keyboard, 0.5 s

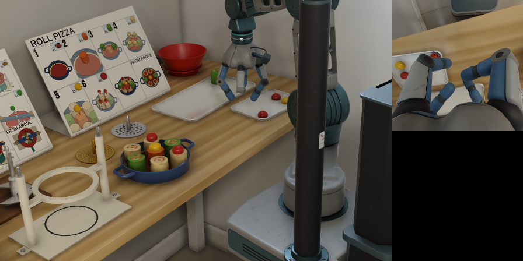R 97 719 1671, -1 100 -1, -99 -1 14, 42, tips 0 -31 158, 21 0 125, 0 31 157, -21 0 125. Camera 812, -2 44 90, 100 5 0

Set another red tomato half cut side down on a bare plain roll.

> d70 f11 w99 x1
